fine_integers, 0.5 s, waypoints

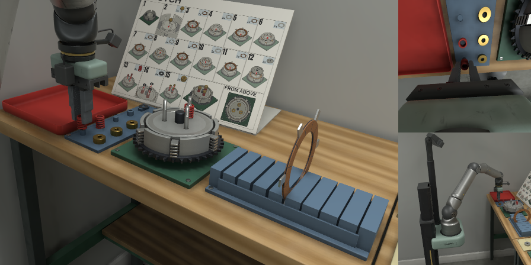R 514 366 44, 0 0 -100, 0 -100 0, 19. Camera 23 -224 372, 77 48 -43, 55 -83 7
51423,36581,4413,31415,22,-16,1878

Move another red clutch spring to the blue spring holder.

51480,36596,2900,31415,37,-21,0
